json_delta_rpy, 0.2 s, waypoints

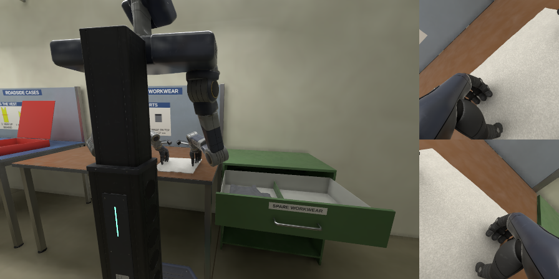R 521 -58 822, 0 0 -100, 100 9 0, 52, tips 15 14 124, 21 80 125, 4 80 125, -12 81 121, -27 82 109. L 515 164 821, 0 1 -100, -100 4 0, 52, tips 15 -13 124, 21 -80 125, 4 -80 125, -13 -81 122, -27 -83 109. Base. Camera -540 -328 1199, 97 14 -18, 15 -99 1

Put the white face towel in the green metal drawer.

{"right": {"position": {"x": 0.5, "y": 0.3, "z": -3.8}, "rotation": {"roll": -0.1, "pitch": -0.1, "yaw": 0.1}, "thumb": {"thumb_x": 0.0, "thumb_y": -0.1, "thumb_z": 0.0}, "index": {"index_x": -0.1, "index_y": -0.1, "index_z": -0.1}, "ring": {"ring_x": 0.0, "ring_y": 0.2, "ring_z": 0.0}, "little": {"little_x": 0.0, "little_y": 0.2, "little_z": 0.0}}, "left": {"position": {"x": 0.6, "y": 0.2, "z": -4.1}, "thumb": {"thumb_x": 0.1, "thumb_y": 0.0, "thumb_z": 0.0}, "index": {"index_x": 0.0, "index_y": -0.1, "index_z": 0.0}, "middle": {"middle_x": 0.0, "middle_y": -0.3, "middle_z": -0.1}, "ring": {"ring_x": 0.0, "ring_y": -0.2, "ring_z": 0.0}, "little": {"little_x": -0.2, "little_y": 0.3, "little_z": 0.0}}, "base": {"forward": 0.1, "left": -0.5, "turn_left": 0.0}}
